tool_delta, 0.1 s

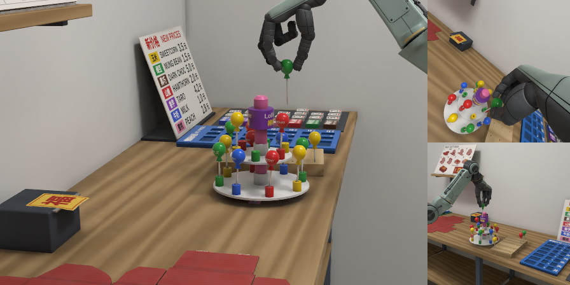R 150 195 1479, 0 100 1, -98 0 19, 20, tips 19 37 149, 30 76 150, 8 76 150, -14 52 67. Base. Camera 1324, 0 24 97, 100 2 0

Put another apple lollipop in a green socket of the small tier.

R539525487500501488485t500507498i500497499m500497499r500500500 B500500500
